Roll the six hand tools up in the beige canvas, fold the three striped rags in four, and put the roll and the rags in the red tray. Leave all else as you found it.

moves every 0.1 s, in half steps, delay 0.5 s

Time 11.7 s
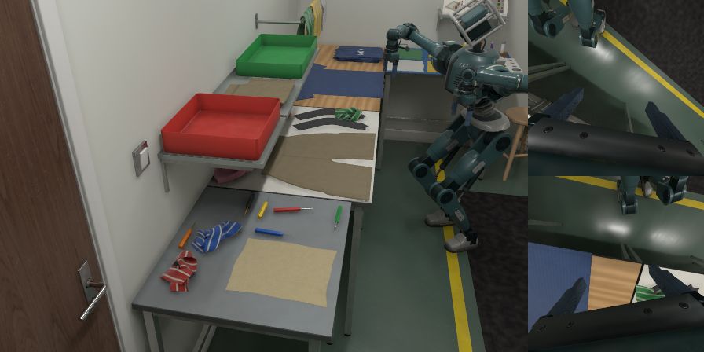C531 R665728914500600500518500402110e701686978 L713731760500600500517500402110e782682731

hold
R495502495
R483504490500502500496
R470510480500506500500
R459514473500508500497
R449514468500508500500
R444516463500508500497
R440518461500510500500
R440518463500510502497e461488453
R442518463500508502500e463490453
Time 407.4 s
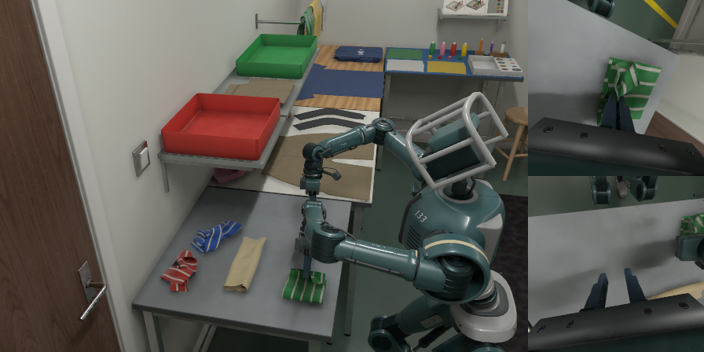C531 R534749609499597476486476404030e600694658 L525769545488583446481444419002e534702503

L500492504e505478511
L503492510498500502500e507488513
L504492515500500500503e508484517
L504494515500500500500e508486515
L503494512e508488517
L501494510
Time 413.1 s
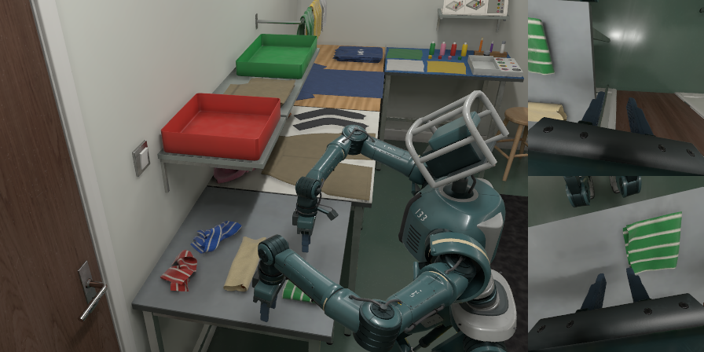C531 R524751561499600494479494402037e567687625 L495741482492600504460500408039e551693425

R489524424
R491532435
R494538451500500502503
R495538473
R499532492
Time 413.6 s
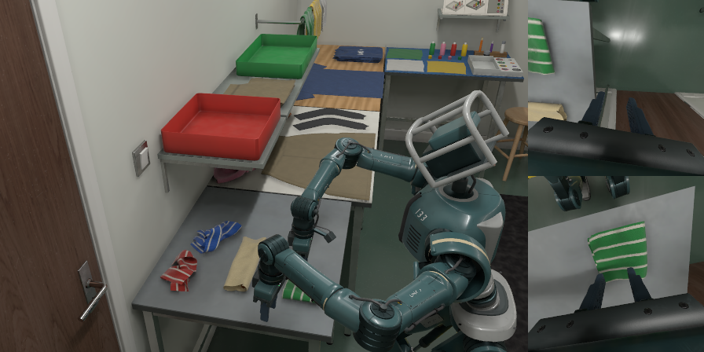C531 R520754539500600501477501403040e559688601 L495741482492600504460500408039e551693425

R500518500
hold
hold
hold
hold
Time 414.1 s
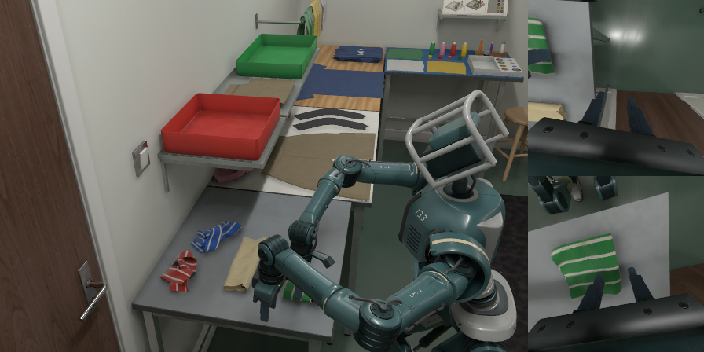C531 R518762523500600501477501403043e557695586 L495741481492600504460500408039e551693425

R500502500
R502504502498500500500
R502508502
R502510502
R504510500
R504510502
R502510502
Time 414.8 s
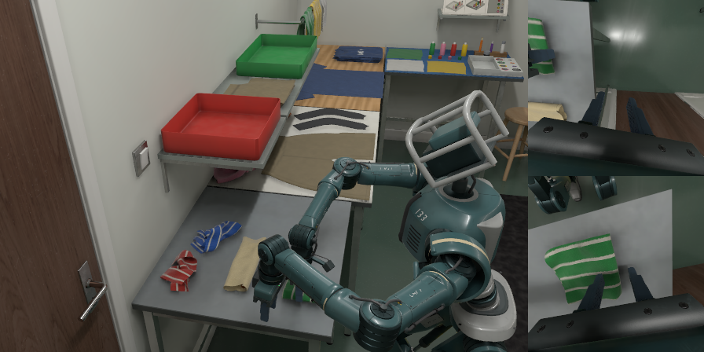C531 R518765523500600501477501403043e557696586 L495741482492600504460500408039e551693425

R500510500
R500510500
R502512500
R502512500
R500512500
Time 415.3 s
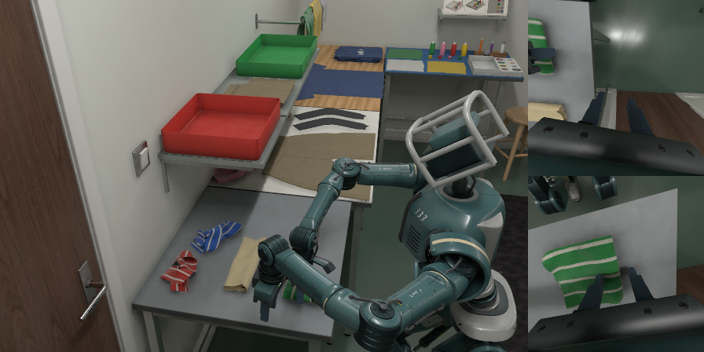C531 R519768524500600500477500403043e557697587 L495741482492600504460500408039e551693425

R500510500
R500510500
R500510500
R500500500
hold
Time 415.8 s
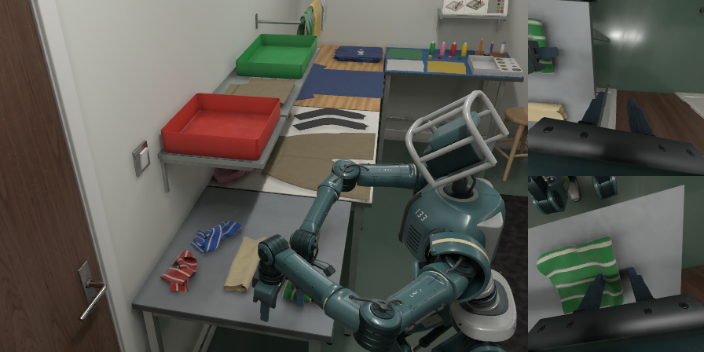C531 R519771524500600500477500403043e556699587 L495741482492600504460500408039e551693425

hold
hold
hold
hold
hold
